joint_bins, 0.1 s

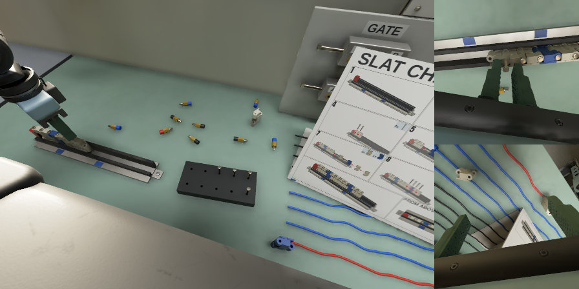R joints -7 79 59 107 88 -115 -51, 338 -574 156, 1 1 -100, -86 51 0, 110. L joints 105 93 -74 124 92 -92 12, 355 452 85, 0 0 -100, 34 94 0, 16. Torso joints 393. Base. Head 17 54. Camera 189 22 436, 56 17 -81, 30 -95 0

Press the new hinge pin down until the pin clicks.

128 128 128 128 128 128 128 255 128 128 128 128 128 128 128 51 128 128 128 128 128 128
